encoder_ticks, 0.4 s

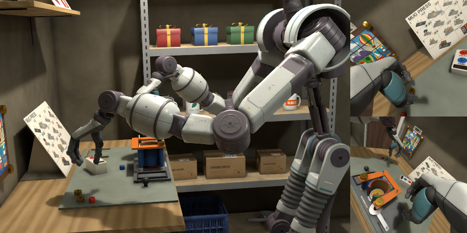R joints 33 26 -6 117 39 -94 -2, 640 -239 218, 0 0 -100, 90 43 0, 34, tips 21 30 153, 34 85 155, 9 85 154. L joints 61 22 -42 76 30 -70 25, 875 128 135, -1 -1 -100, -99 12 1, 40, tips 21 -27 153, 34 -88 155, 9 -88 155. Torso joints 545. Base. Camera 656 1652 623, -7 -97 -22, -100 8 -3
2427,2349,1980,3379,2490,975,2020,34,21,30,153,34,85,155,9,85,154,2738,2299,1575,2914,2388,1250,2335,40,21,-27,153,34,-88,155,9,-88,155,545,0,0,2048

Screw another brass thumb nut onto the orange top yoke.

2426,2349,1980,3380,2491,976,2020,34,21,30,153,34,85,155,9,85,154,2739,2253,1572,2760,2318,1347,2376,40,21,-27,153,34,-88,155,9,-88,155,546,0,0,2048
